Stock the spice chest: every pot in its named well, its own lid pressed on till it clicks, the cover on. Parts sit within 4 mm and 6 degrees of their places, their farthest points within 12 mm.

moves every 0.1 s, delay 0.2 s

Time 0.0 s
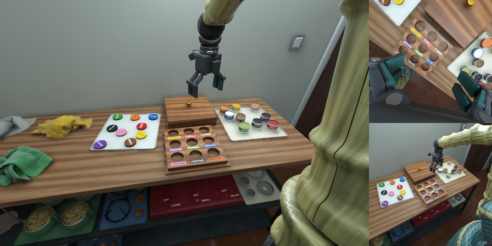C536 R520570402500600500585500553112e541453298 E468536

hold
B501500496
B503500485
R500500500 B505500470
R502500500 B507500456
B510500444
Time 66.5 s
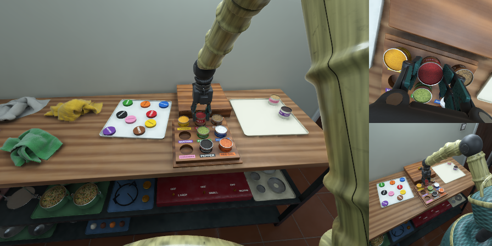C541 R518621404500600500600500507051e537480319 E501541

R500506500
R500505500
R500504499
R500505499
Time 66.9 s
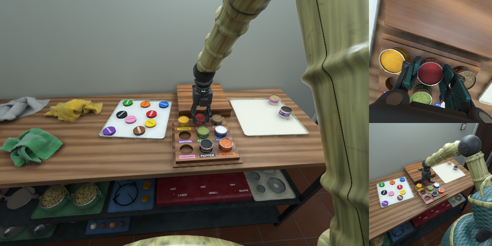C541 R518624404500600500600500507051e536481320 E501541

R500505500
R500505500
R500503500
R500499500
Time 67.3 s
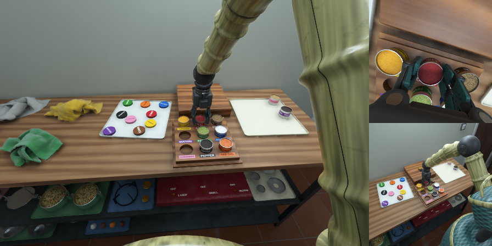C541 R518626404500600500600500507051e536482321 E501541

hold
hold
hold
hold
hold
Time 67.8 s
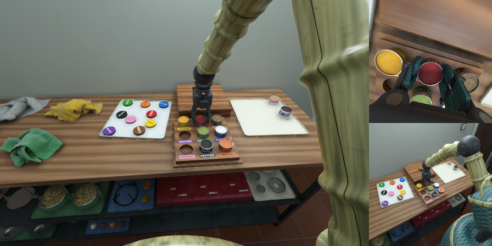C541 R519626404500600500600500507051e536482322 E501541

R500500500500500500513
hold
hold
hold
R499497499
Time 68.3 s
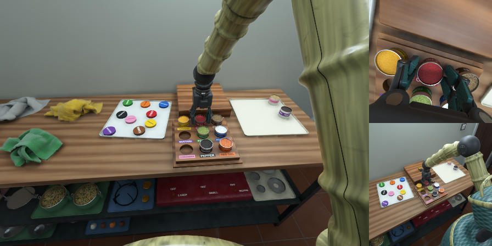C541 R519626404500600500600500507064e536483322 E501541

R499488499
R501477500500500500503
R508465501
R517462503
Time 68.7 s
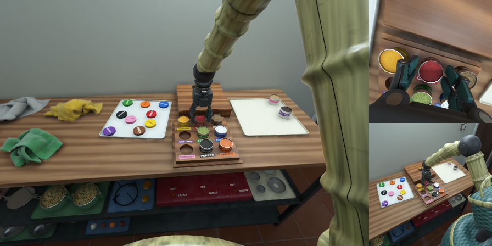C541 R518623404500600500600500507064e536481320 E501541

R534476506
R549494509500500500500
R555503511
R555504510
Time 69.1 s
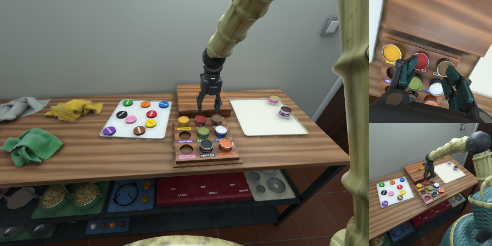C541 R530610406500600500600500507067e543475315 E501541

R555502509
R555502509
R555504510
R554504510
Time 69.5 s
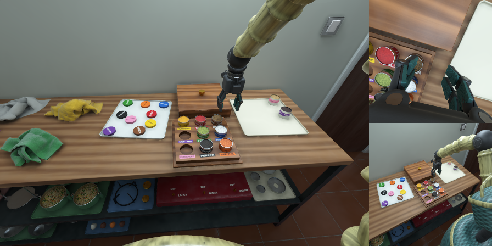C541 R554612411499600500600501507067e558477317 E501541

R554502510
R555502510
R554503510
R554503510
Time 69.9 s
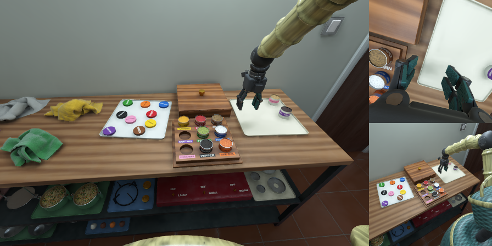C541 R579613415499600500600501507067e573481320 E501541

R554502510
R554503509
R555503510
R554504510
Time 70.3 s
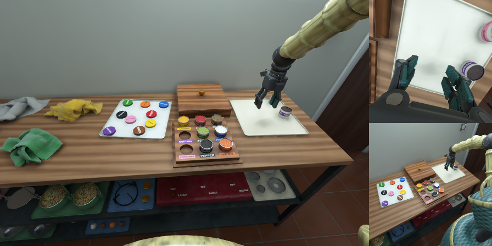C541 R603614420499600500600501507067e587487322 E501541

R551506509
R546507508
R533509506
R518509504
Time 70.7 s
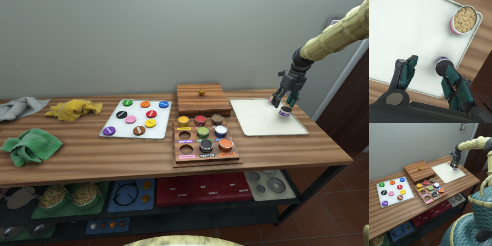C541 R626617424499600500600501507067e600495324 E501541

R506505501
hold
hold
hold
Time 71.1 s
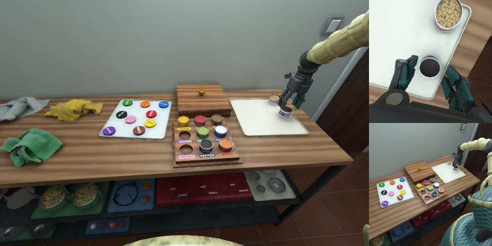C541 R634620425500600500600500507067e606500325 E501541

R500500500
hold
R499504500
R498511500
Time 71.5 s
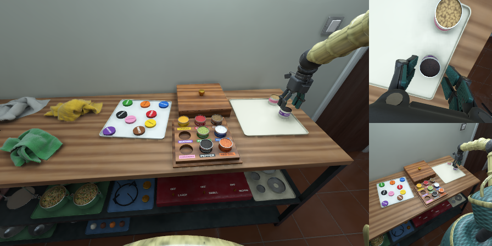C541 R634620425500600500600500507067e606500325 E501541

R499516500
R500516500
R499512499
R499506499500500500477
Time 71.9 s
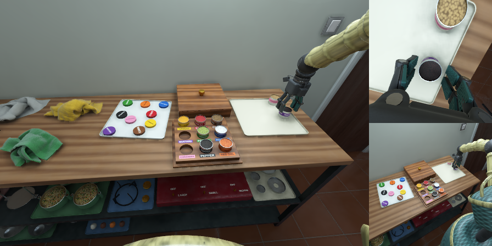C541 R634625425500600500600500507067e606502327 E501541

R499503500
hold
R500501500
hold
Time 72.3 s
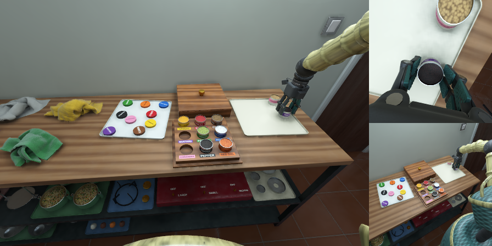C541 R634628425500600500600500507051e606504328 E501541

hold
hold
R500501500500500500490
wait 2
R495491498
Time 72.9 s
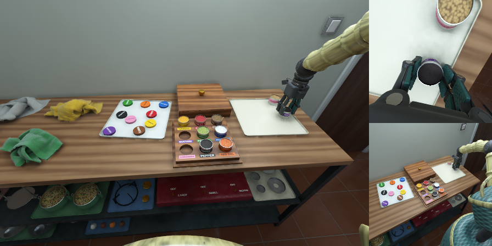C541 R634628425500600500600500507051e606504328 E501541

R488482496
R474476491
R460477487
R451483484
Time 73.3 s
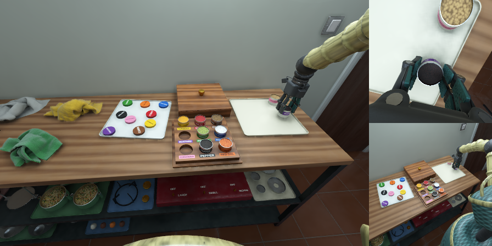C541 R631625424500600500600500507051e605501326 E501541

R447488483
R447492483
R448493483
R447493483
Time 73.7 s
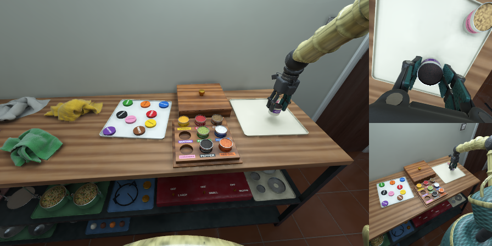C541 R612617418500600500600500507051e594489321 E501541

R447493483
R447494483
R447494483e472486490
R447493484e472486490
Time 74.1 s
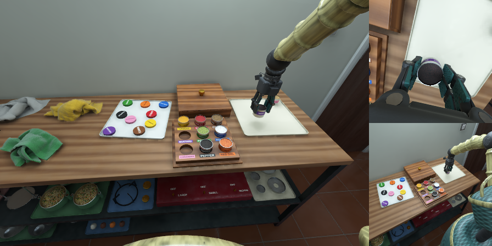C541 R588615411500600500600500507051e580480317 E501541

R448494483e471487490
R448494483500500500500e470488489
R447494483
R447493484
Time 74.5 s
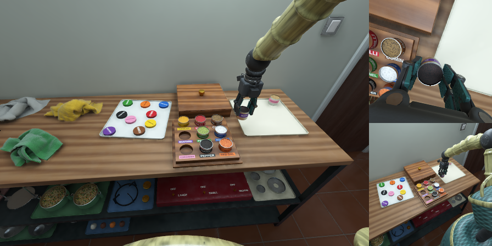C541 R565612403500600500600500507051e566474313 E501541

R447494483
R447494483
R448494483
R448493484
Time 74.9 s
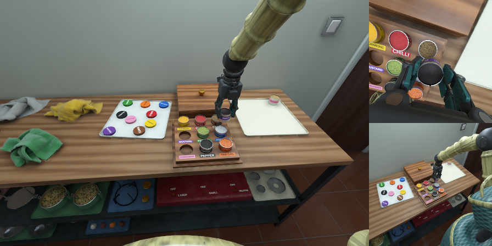C541 R542610396501600500600499507051e551470308 E501541

R448494484
R448497483
R449501484
R459515487
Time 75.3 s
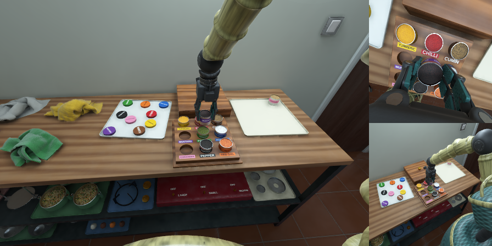C541 R518607389501600500600499507051e537467302 E501541

R472530491e487513514
R486532497e502513521
R497523500e506510517
R501510499
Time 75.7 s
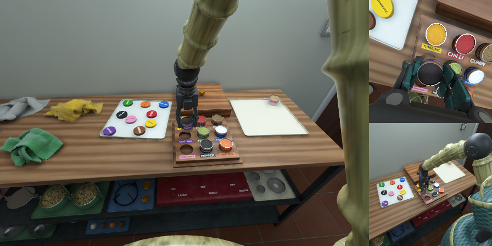C541 R500614383501600500600499507051e526470302 E501541

R500502499
hold
R500500500
hold
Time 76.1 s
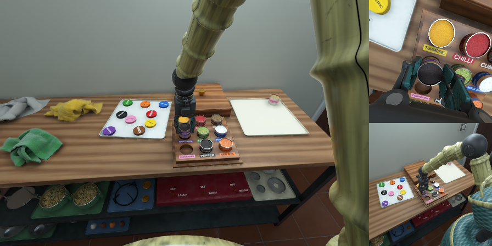C541 R499620382500600500600500507051e527472307 E501541

R500501499
R500503499
R500505500
R500505500
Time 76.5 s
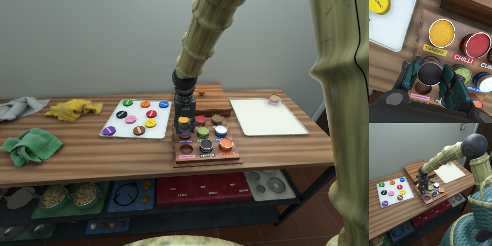C541 R499620382500600500600500507051e527472307 E501541

R500505500
R500505500
R500505500
R500505500
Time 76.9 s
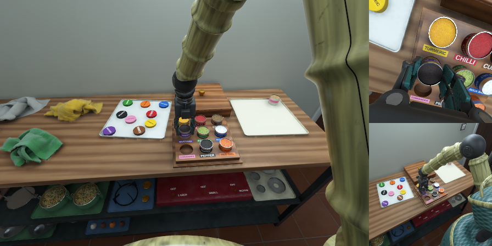C541 R499623382500600500600500507051e527474308 E501541

R500506500
R500506499
R500505499
R500504500
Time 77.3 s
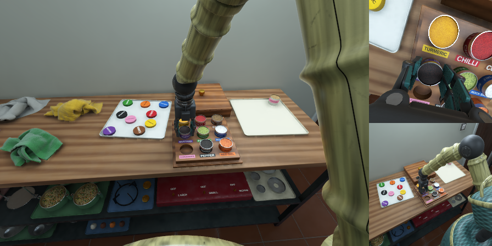C541 R499625382500600500600500507051e526475310 E501541

R500503500
R500500500
hold
hold
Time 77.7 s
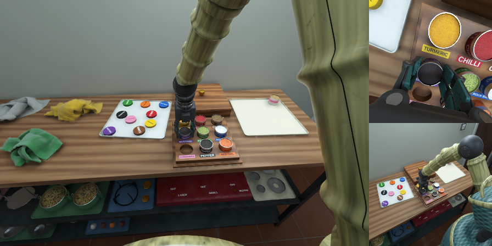C541 R499627382500600500600500507051e526476311 E501541

hold
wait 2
R500500500500500500513
hold
hold
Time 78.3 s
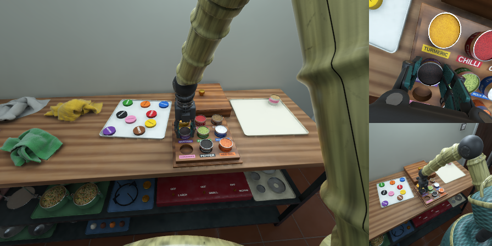C541 R499626382500600500600500507051e526475310 E501541

hold
R500496500
R500487500
R502477501500500500503
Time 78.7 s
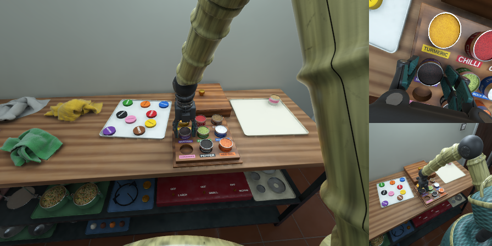C541 R499626382500600500600500507064e526475310 E501541

R510467505
R521465512
R535477519
R544491525
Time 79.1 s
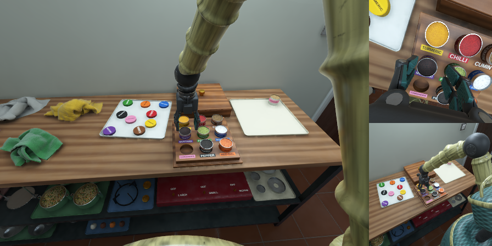C541 R503615384500600500600500507067e529471306 E501541

R547500527
R547502527
R547502525
R547502526
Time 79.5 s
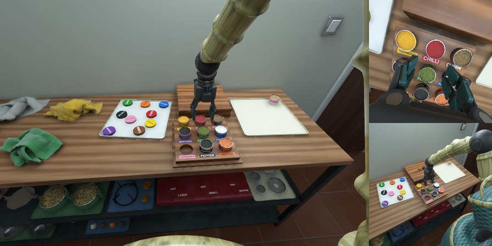C541 R522611395499600500600501507067e542471308 E501541

R547503526
R547502526
R547502526
R547502527
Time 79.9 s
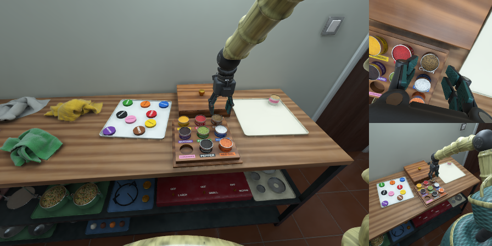C541 R543612406499600500600501507067e555475315 E501541

R547502527
R547502526
R547502526
R547502526
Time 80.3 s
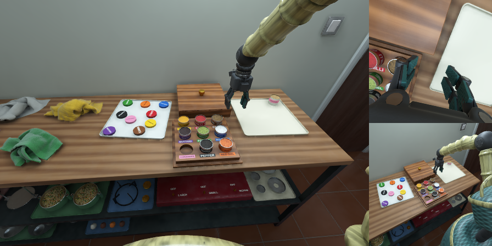C541 R564613418499600500600501507067e568481321 E501541

R546502526
R547502526
R547502526
R546502526
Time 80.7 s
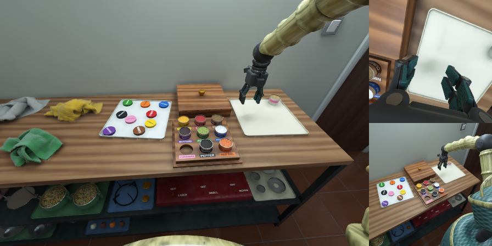C541 R585614430499600500600501507067e580490327 E501541

R546502526
R547502527
R547502527
R546503526
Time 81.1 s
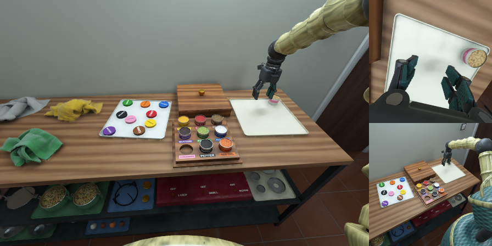C541 R606615441499600500600501507067e590501334 E501541

R543505524
R537508521
R526509515
R514508509
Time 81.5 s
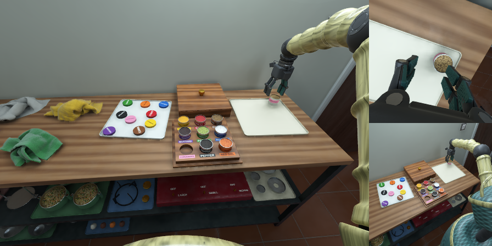C541 R626617452499600499600501507067e599517341 E501541

R504504504
hold
hold
hold
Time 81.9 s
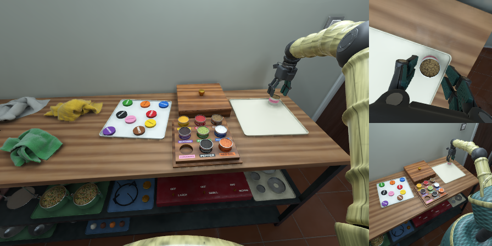C541 R632620456500600500600500507067e602527344 E501541

hold
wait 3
R498506499
R498513499
R499516499
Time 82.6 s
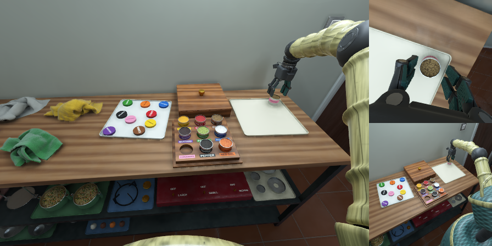C541 R632620456500600500600500507067e601527344 E501541

R500515500
R500510500
R499505500500500500477
R499502499
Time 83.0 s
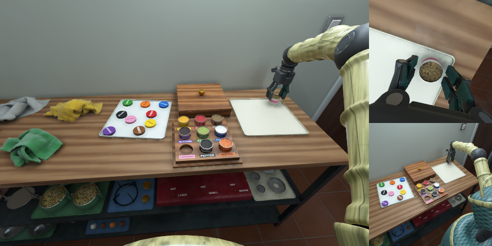C541 R632626455500600500600500507067e602529345 E501541

hold
hold
hold
hold
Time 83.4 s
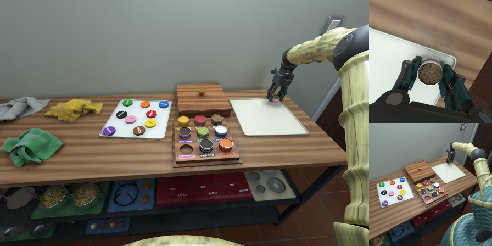C541 R632628455500600500600500507051e602530345 E501541

R500500500500500500490
hold
hold
R496491497
R490482493
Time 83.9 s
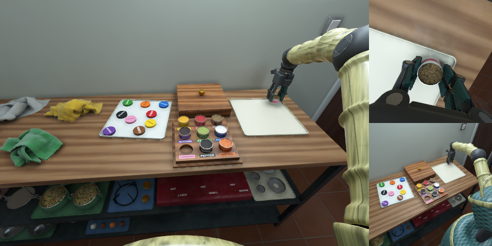C541 R632628455500600500600500507051e602530346 E501541

R478476485
R467478477
R460483472e488455479
R458488469e487459479
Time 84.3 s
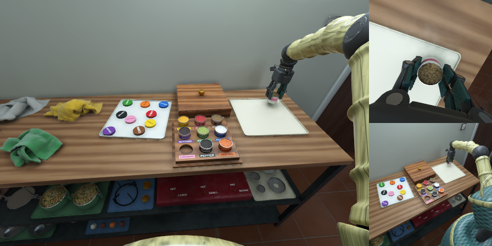C541 R625621451500600501600500507051e600521342 E501541

R457492469e484463481
R456494469
R456494469
R456495468
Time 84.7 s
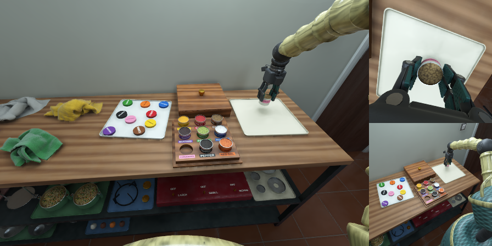C541 R607617438500600501600500507051e594503333 E501541

R456495468
R456495469
R456494469
R456494469
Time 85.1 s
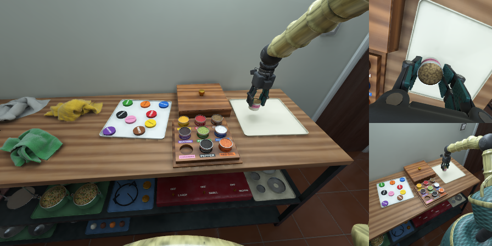C541 R588615424500600501600500507051e584489325 E501541

R456494469
R456495469
R457495469
R456494469
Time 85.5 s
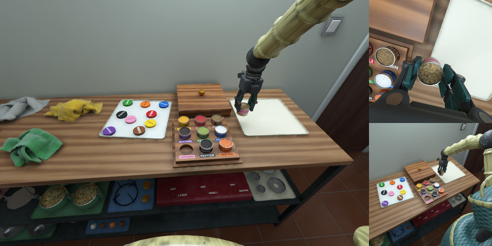C541 R568612410500600500600500507051e573479318 E501541

R456494469
R456495469
R457495469
R457494469
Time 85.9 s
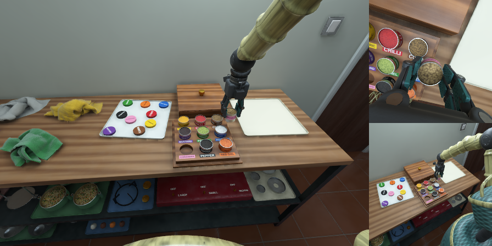C541 R549610396500600500600500507051e561471309 E501541

R457494469
R456495469
R456496470
R456496470
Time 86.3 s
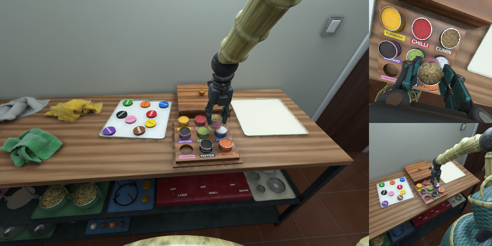C541 R530608382500600500600500507051e549465300 E501541

R457500469
R458507470500500500500
R464518475
R472526482
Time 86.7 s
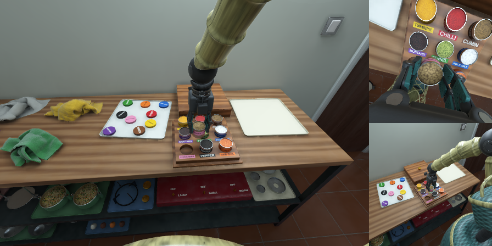C541 R511608369500600500600500507051e537461291 E501541

R484526490
R494520496
R499511499
hold
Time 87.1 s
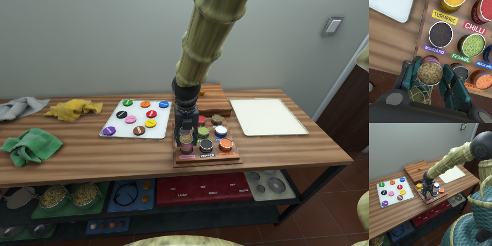C541 R501618362501600500600499507051e526464292 E501541

hold
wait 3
R501500500
hold
hold
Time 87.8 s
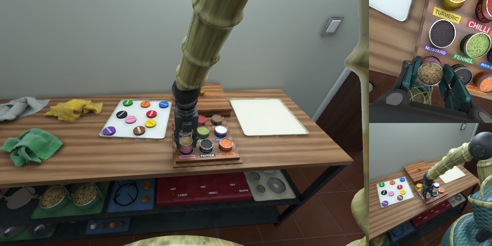C541 R500620362500600500600500507051e526465294 E501541

hold
R500501499
R501502500
R501504500
R500505500
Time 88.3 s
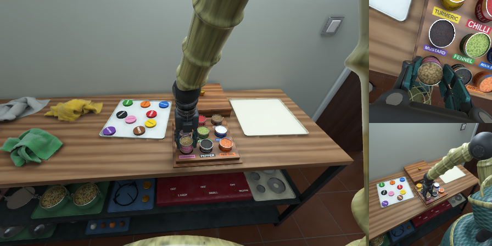C541 R501620362500600500600500507051e526465295 E501541

R499505500
R499505500
R500505500
R500505500
